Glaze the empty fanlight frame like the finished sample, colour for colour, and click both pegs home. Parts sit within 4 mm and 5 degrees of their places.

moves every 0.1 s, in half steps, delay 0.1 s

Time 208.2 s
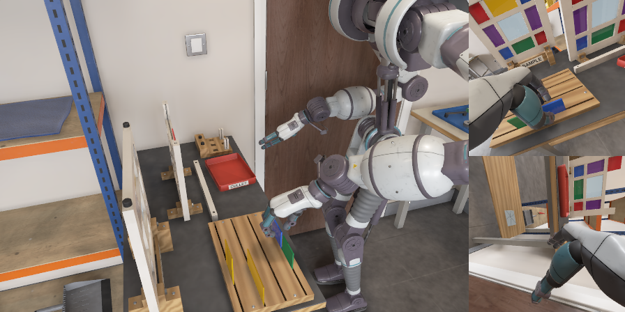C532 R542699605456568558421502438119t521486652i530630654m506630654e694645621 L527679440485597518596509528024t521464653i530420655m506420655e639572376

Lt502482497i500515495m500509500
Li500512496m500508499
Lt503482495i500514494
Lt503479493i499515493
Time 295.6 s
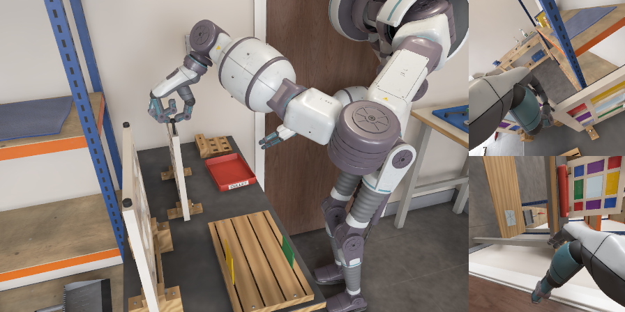C532 R542699605456568558421502438119t521486652i530630654m506630654e694644621 L454608470498600497596503526002t525458633i528428635m509445578e561586402

L498526500
L500528500
L500528500
L500528500
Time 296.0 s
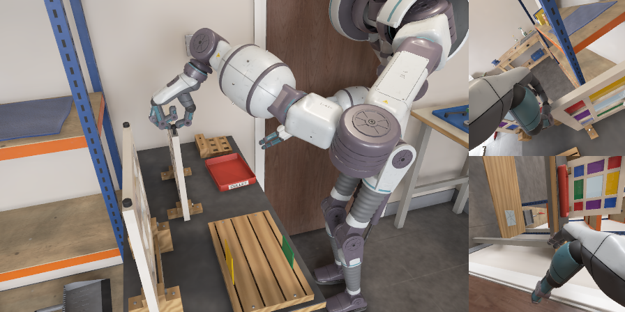C532 R542699605456568558421502438119t521486652i530630654m506630654e694644621 L454611470498600497596503526002t525459632i528429635m509445578e562588402

L500532500
Lt501488496
hold
hold
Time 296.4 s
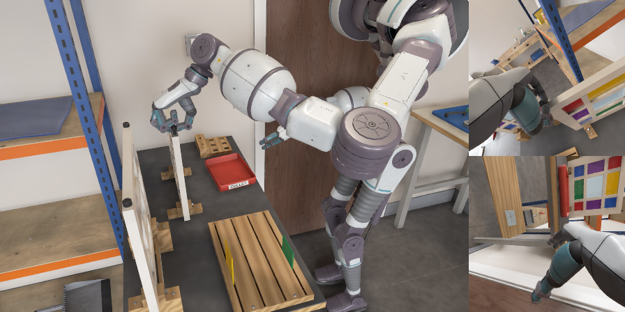C532 R542699605456568558421502438119t521486652i530630654m506630654e694644621 L454615471498600497597502526000t526456630i528431633m509445578e562589402

hold
Lt500492498i501506498
L500498492t499496499i500501500m500500503
Lt498504502i498493503m500500507
